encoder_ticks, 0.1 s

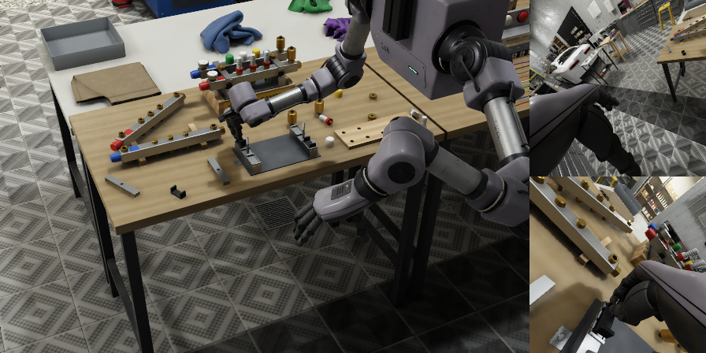R joints -10 24 89 -10 -88 87, 304 -518 57, -18 6 -98, 4 -100 -7, 0, tips 15 39 124, 21 54 126, 5 54 125, -12 43 56, -28 40 51. L joints 23 63 119 80 -86 -3, 480 400 458, 0 0 -100, -82 57 0, 96, tips 15 12 123, 26 -105 124, 5 -106 125, -16 -106 122, -40 -102 103. Torso joints 704. Base. Camera 984 1223 1335, -32 -72 -61, -91 41 -1
1936,2317,3061,1938,1052,3041,0,15,39,124,21,54,126,5,54,125,-12,43,56,-28,40,51,2310,2761,3401,2960,1068,2010,96,15,12,123,26,-105,124,5,-106,125,-16,-106,122,-40,-102,103,704,0,0,2048

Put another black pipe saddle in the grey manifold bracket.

1908,2304,3073,1885,1096,3091,0,17,55,118,20,45,122,5,46,121,-12,44,56,-27,39,51,2309,2762,3401,2960,1068,2010,96,15,12,123,26,-105,124,5,-106,125,-16,-106,122,-40,-102,103,704,0,0,2048
